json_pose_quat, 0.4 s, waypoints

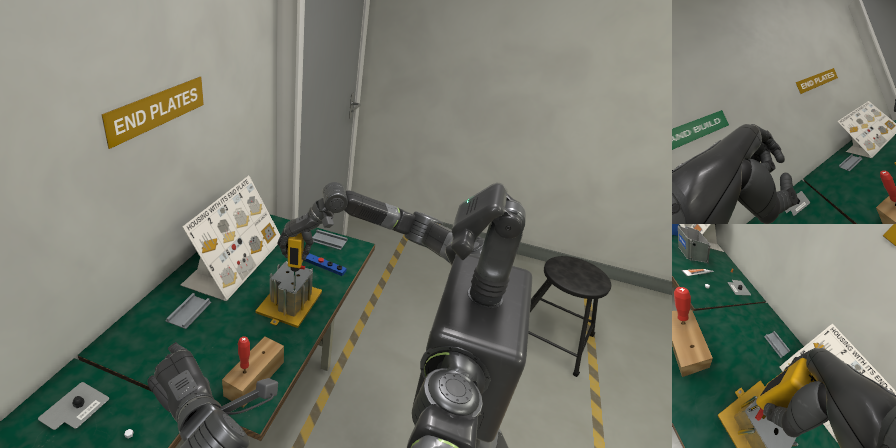R 538 -283 269, 0 4 -100, 92 39 2, 34, tips 24 23 124, 19 73 125, 2 71 125, -13 62 120, -28 68 109. L 450 341 447, 44 -49 -75, -74 27 -61, 7, tips 18 -31 106, 18 -63 108, 6 -44 74, -10 -40 66, -21 -39 60. Base. Camera 39 782 1138, 28 -79 -54, -92 -37 7
{"right": {"position": [0.538, -0.283, 0.269], "rotation": [0.012, -0.552, -0.834, -0.019], "gripper": 0.034, "thumb": [0.024, 0.023, 0.124], "index": [0.019, 0.073, 0.125], "middle": [0.002, 0.071, 0.125], "ring": [-0.013, 0.062, 0.120], "little": [-0.028, 0.068, 0.109]}, "left": {"position": [0.450, 0.341, 0.447], "rotation": [0.060, -0.495, 0.794, -0.347], "gripper": 0.007, "thumb": [0.018, -0.031, 0.106], "index": [0.018, -0.063, 0.108], "middle": [0.006, -0.044, 0.074], "ring": [-0.010, -0.040, 0.066], "little": [-0.021, -0.039, 0.060]}, "base": [0.000, 0.000, 0.000]}

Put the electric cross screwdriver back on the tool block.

{"right": {"position": [0.537, -0.282, 0.272], "rotation": [0.013, -0.470, -0.882, -0.020], "gripper": 0.019, "thumb": [0.025, 0.063, 0.107], "index": [0.020, 0.045, 0.116], "middle": [0.004, 0.059, 0.121], "ring": [-0.012, 0.060, 0.120]}, "left": {"rotation": [0.060, -0.495, 0.794, -0.348], "index": [0.018, -0.062, 0.108]}}
